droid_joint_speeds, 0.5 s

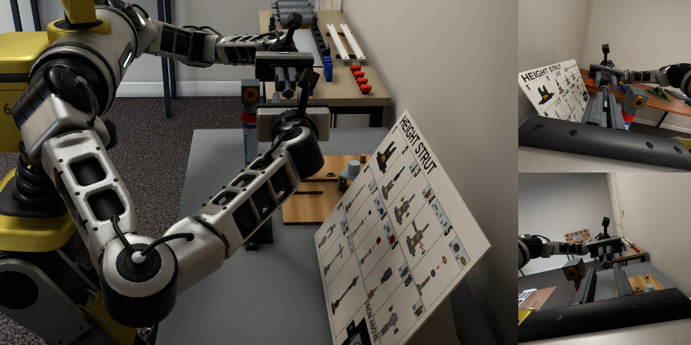R joints 45 55 -46 117 -36 42 -69, 386 -49 290, 1 100 0, 100 -1 0, 30. L joints 49 53 -52 115 -36 41 -68, 389 34 289, -1 -100 -1, -100 1 2, 9. Torso joints 335. Base. Camera 308 -1038 669, 3 89 -46, 100 -3 0

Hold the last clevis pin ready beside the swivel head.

[0.00, 0.00, 0.00, 0.00, 0.00, 0.00, 0.00, 0.73, 0.02, -0.04, -0.02, 0.00, -0.04, -0.04, 0.00, 1.00, 0.000, 0.000, 0.000, 0.000]
